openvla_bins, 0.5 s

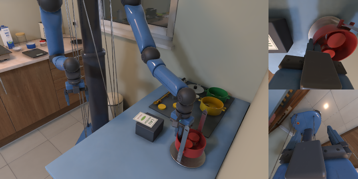R -321 64 1003, -3 85 53, -93 18 -32, 94. L 216 217 853, -1 85 53, 71 38 -59, 7. Base. Camera 716, 3 -85 -53

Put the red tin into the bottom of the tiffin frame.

128 128 128 128 128 128 255 127 154 145 128 128 128 0 128 128 128
